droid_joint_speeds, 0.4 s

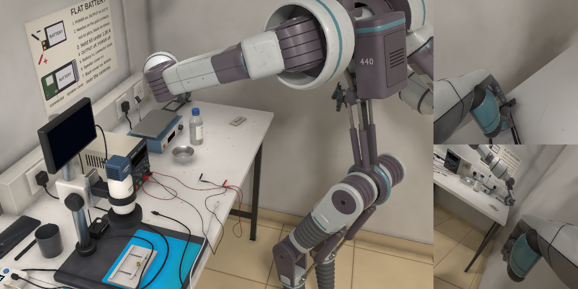R joints -34 13 43 138 79 -62 -53, 255 -387 76, 23 13 -97, 84 47 26, 0, tips 29 54 100, 26 60 154, 8 54 93. L joints 81 21 -79 59 91 -47 -39, 847 3 15, 0 0 -100, -42 91 0, 2, tips 24 -41 133, 27 -73 135, 9 -55 81. Torso joints 516. Base. Camera -591 1029 872, 64 -55 -53, -65 -76 0

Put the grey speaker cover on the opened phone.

[0.00, 0.00, 0.00, 0.00, 0.00, 0.00, 0.00, 1.00, 0.000, 0.000, 0.000, 0.000, 0.000, 0.000, 0.000, 0.000, 0.000, 0.03, -0.04, 0.01, -0.18, 0.10, -0.01, -0.14, 1.00, 0.000, 0.000, 0.000, 0.000, 0.000, 0.000, 0.000, 0.000, 0.000, -0.001, 0.000, 0.000, 0.000]
